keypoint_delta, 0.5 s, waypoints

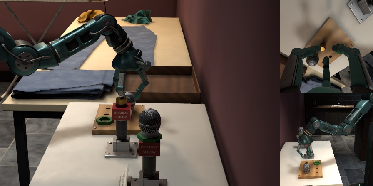R -37 504 1401, -1 100 -1, -98 -1 -19, 37, tips 0 -27 152, 23 13 152, -22 13 152. Base. Camera 605, 0 33 94, 100 -1 0

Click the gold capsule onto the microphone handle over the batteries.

R501526521495499504506500498t500501500i499500500m499500500 B500500500
